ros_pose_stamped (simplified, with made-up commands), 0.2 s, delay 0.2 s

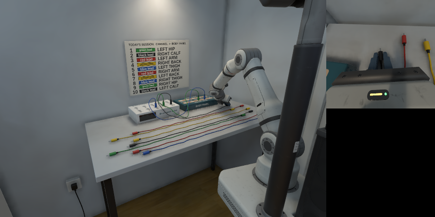R 691 -190 15, 30 -70 -64, -92 -39 0, 15. Base. Camera -399 573 427, 92 -22 -32, -24 -97 -4
pose: {position: {x: 0.6910, y: -0.1905, z: 0.0154}, orientation: {x: 0.758, y: -0.499, z: 0.351, w: 0.234}}
gripper: {position: 0.0151}
base: {forward: 0.0000, left: 0.0000, turn_left: 0.000}

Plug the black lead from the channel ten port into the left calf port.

pose: {position: {x: 0.6907, y: -0.1907, z: 0.0152}, orientation: {x: 0.757, y: -0.499, z: 0.351, w: 0.234}}
gripper: {position: 0.0000}
